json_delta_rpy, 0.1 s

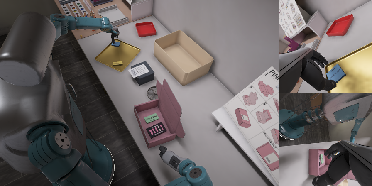R 471 -340 180, 39 30 -87, -57 82 2, 73, tips 15 3 124, 21 91 125, 4 90 125. L 513 625 58, 0 0 -100, -59 -81 0, 53, tips 15 -12 125, 21 -81 126, 4 -81 125. Base. Camera 229 -534 1030, 22 53 -81, 93 -38 1

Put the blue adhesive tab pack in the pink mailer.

{"left": {"position": {"x": -0.1, "y": -1.5, "z": -7.3}, "rotation": {"roll": -0.1, "pitch": 0.0, "yaw": 1.0}}}
